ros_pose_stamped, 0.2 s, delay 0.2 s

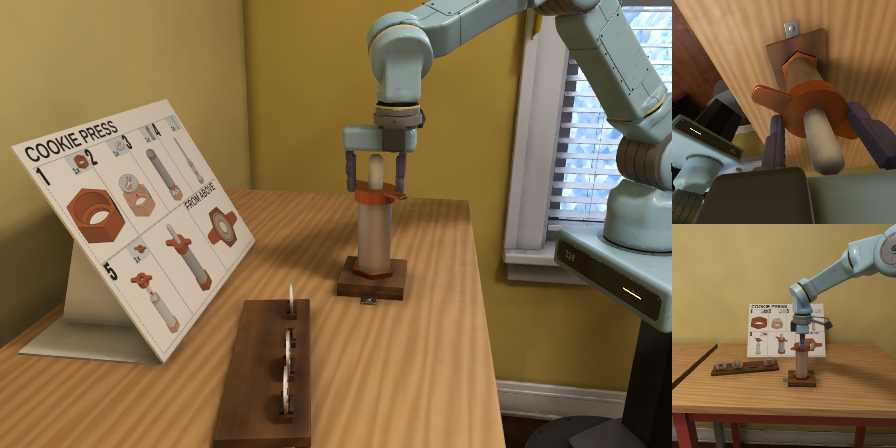R 629 120 1025, -2 0 -100, 90 -43 -1, 61. Base. Camera 918 922 1256, -23 -92 -33, -97 24 0
pose: {position: {x: 0.6292, y: 0.1198, z: 1.0246}, orientation: {x: -0.846, y: -0.533, z: 0.008, w: 0.002}}
gripper: {position: 0.0607}
base: {forward: 0.0000, left: 0.0000, turn_left: 0.000}

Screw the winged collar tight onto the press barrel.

pose: {position: {x: 0.6507, y: 0.1359, z: 1.0243}, orientation: {x: -0.994, y: -0.108, z: 0.001, w: -0.001}}
gripper: {position: 0.0514}
base: {forward: 0.0001, left: 0.0001, turn_left: 0.000}
